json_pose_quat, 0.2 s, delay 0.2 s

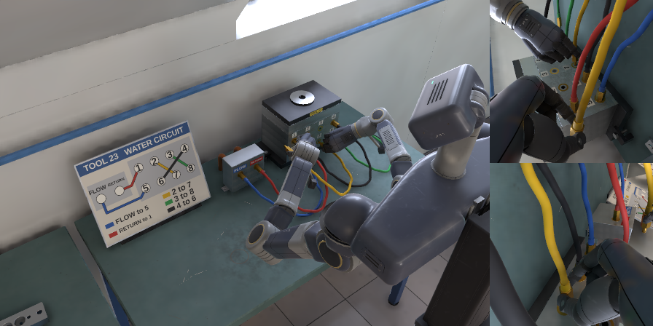R 645 -292 60, 76 0 -65, -10 99 -11, 3, tips 17 34 124, 16 60 125, 7 45 62, -10 43 55, -22 42 51. L 615 -98 148, 81 8 -58, -1 99 12, 4, tips 17 -33 124, 16 -59 125, 7 -45 62, -10 -43 55, -22 -42 51. Base. Camera -327 757 1220, 61 -43 -67, -57 -82 0
{"right": {"position": [0.645, -0.292, 0.060], "rotation": [0.415, -0.067, 0.907, -0.030], "gripper": 0.003, "thumb": [0.017, 0.034, 0.124], "index": [0.016, 0.060, 0.125], "middle": [0.007, 0.045, 0.062], "ring": [-0.010, 0.043, 0.055], "little": [-0.022, 0.042, 0.051]}, "left": {"position": [0.615, -0.098, 0.148], "rotation": [0.457, 0.023, 0.887, 0.055], "gripper": 0.004, "thumb": [0.017, -0.033, 0.124], "index": [0.016, -0.059, 0.125], "middle": [0.007, -0.045, 0.062], "ring": [-0.010, -0.043, 0.055], "little": [-0.022, -0.042, 0.051]}, "base": [0.000, 0.000, 0.000]}

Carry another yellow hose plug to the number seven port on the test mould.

{"right": {"position": [0.648, -0.295, 0.057], "gripper": 0.000, "thumb": [0.018, 0.048, 0.119], "index": [0.019, 0.045, 0.120], "middle": [0.007, 0.045, 0.063], "ring": [-0.010, 0.043, 0.056], "little": [-0.022, 0.043, 0.051]}, "left": {"position": [0.616, -0.099, 0.148], "gripper": 0.000, "thumb": [0.017, -0.048, 0.119], "index": [0.018, -0.045, 0.120], "little": [-0.021, -0.042, 0.051]}}
